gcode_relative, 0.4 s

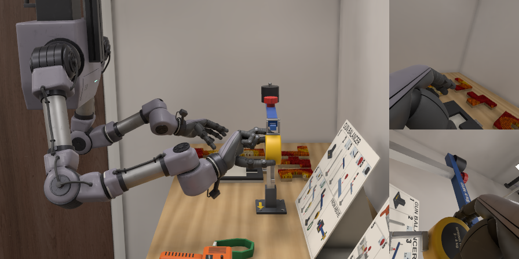R 617 -267 238, 100 -4 2, 2 82 57, 72, tips 15 5 125, 25 92 127, 5 91 125, -12 43 56, -28 40 51. L 464 261 136, 81 -13 -58, -31 -93 -22, 96, tips 15 12 123, 26 -105 124, 5 -106 125, -16 -106 122, -40 -102 103. Base. Camera 534 -1784 650, -7 97 -23, 100 7 -3

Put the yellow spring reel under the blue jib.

T1 G91 G1 X-0.4 Y1.3 Z-13.4 A0.0 B0.0 C0.0 S57.0
T1 M100 (index) 1.0 0.1 0.8
